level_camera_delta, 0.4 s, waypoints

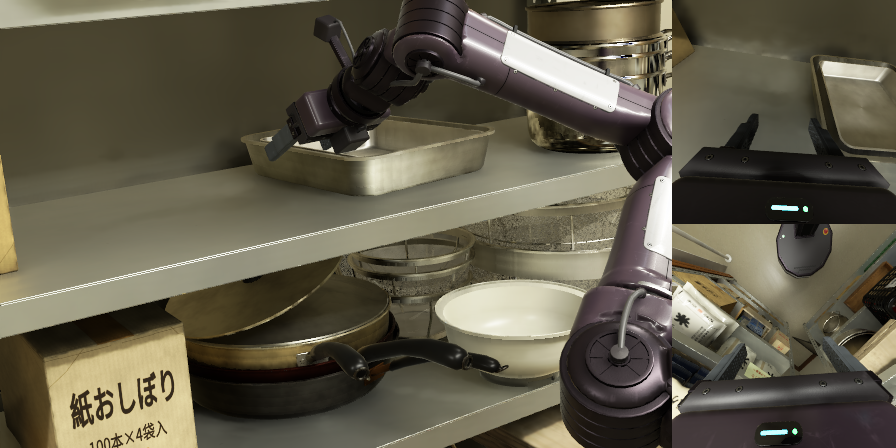R 746 399 1041, 0 100 0, -97 0 23, 110. L -58 206 1198, -53 49 69, 79 -1 61, 72. Camera 1793, -2 25 97, 100 7 0

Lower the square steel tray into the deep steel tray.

R500500500500500500500 L466499447501500502538
